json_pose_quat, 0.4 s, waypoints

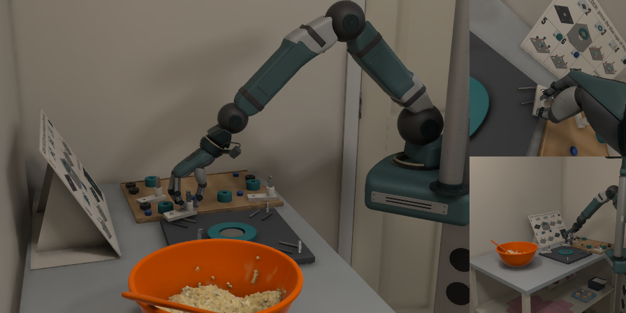R 514 401 59, 0 0 -100, 77 64 0, 15, tips 17 32 125, 24 62 126, 6 62 125. Base. Camera -313 1590 606, 48 -83 -28, -86 -50 0
{"arm": {"position": [0.514, 0.401, 0.059], "rotation": [0.001, -0.424, -0.906, -0.001], "gripper": 0.015, "thumb": [0.017, 0.032, 0.125], "index": [0.024, 0.062, 0.126], "middle": [0.006, 0.062, 0.125]}, "base": [0.000, 0.000, 0.000]}

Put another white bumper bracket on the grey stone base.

{"arm": {"position": [0.496, 0.424, 0.060], "rotation": [0.000, -0.402, -0.916, -0.001], "gripper": 0.000, "thumb": [0.015, 0.037, 0.123], "index": [0.023, 0.057, 0.125], "middle": [0.007, 0.061, 0.125]}, "base": [0.000, 0.000, 0.001]}
